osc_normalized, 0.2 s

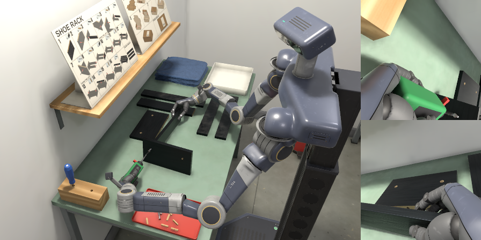R 566 -277 46, 6 84 -54, 100 -5 4, 9, tips 18 37 124, 25 61 125, 3 60 124, -13 60 121, -26 60 109. L 597 201 100, -6 -99 -10, -69 -3 72, 35, tips 18 -21 124, 20 -72 126, 4 -70 125, -13 -64 122, -28 -67 109. Base. Camera 131 1002 1093, 24 -75 -62, -95 -31 0

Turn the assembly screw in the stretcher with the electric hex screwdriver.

[0.000, 0.002, 0.001, 0.000, 0.000, 0.000, 1.00, 0.000, 0.000, 0.000, 0.000, 0.000, 0.000, 0.000, 0.000, 0.000, 0.000, 0.000, 0.000, 0.000, 0.000, 0.000, 0.003, -0.025, 0.001, 0.006, -0.001, -0.018, 0.58, 0.000, 0.000, 0.000, 0.000, 0.000, 0.000, 0.000, 0.000, 0.000, 0.002, 0.011, -0.001, 0.000, 0.000, 0.000, 0.000, 0.000, 0.000]
